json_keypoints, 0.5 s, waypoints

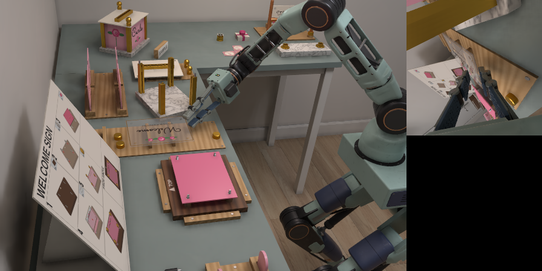R 574 -205 49, 76 49 -42, -48 -2 -88, 24. Base. Camera 823 893 761, -21 -80 -57, -97 21 6
{"arm": {"points": [482.8, -264.5, 100.0, 584.6, -205.1, 68.5, 563.6, -205.9, 29.9]}, "base": [0.0, 0.0, 0.000]}

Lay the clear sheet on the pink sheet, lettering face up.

{"arm": {"points": [492.4, -258.2, 94.8, 594.3, -199.2, 62.9, 573.3, -200.0, 24.3]}, "base": [0.2, -0.7, 0.000]}
